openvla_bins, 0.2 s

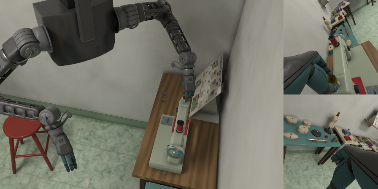R -331 289 1275, -1 73 68, 52 59 -62, 96, tips 15 -12 123, 21 106 124, 4 106 125, -13 107 122. L 248 17 1573, 0 75 67, -11 -66 74, 10, tips 17 -29 124, 15 -63 125, 7 -45 63, -10 -42 56. Base. Camera 1355, 2 -73 -68

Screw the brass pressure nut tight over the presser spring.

128 128 128 128 128 128 255 128 128 128 128 128 128 128 128 128 128 128 128 127 128 128 128 166 160 0 128 128 128 128 128 128 128 128 128 128 128 128 128 128 128
